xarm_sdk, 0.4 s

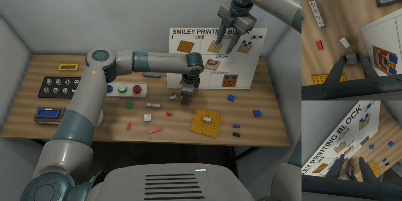R 704 -201 257, 0 0 -100, -76 -65 0, 50. L 578 -73 21, 0 0 -100, 99 -11 0, 50. Base. Camera 92 19 878, 46 7 -88, 11 -99 -3
right.set_servo_cartesian([704.0, -201.4, 256.7, -179.8, 0.1, -49.6])
right.set_gripper_position(332)
left.set_servo_cartesian([578.3, -72.9, 21.0, 179.9, -0.2, 83.7])
left.set_gripper_position(335)
base.move(0.0, 0.0, 0.0)

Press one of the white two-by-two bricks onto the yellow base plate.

left.set_servo_cartesian([578.3, -73.1, 27.4, 179.9, -0.2, 83.7])
left.set_gripper_position(2)
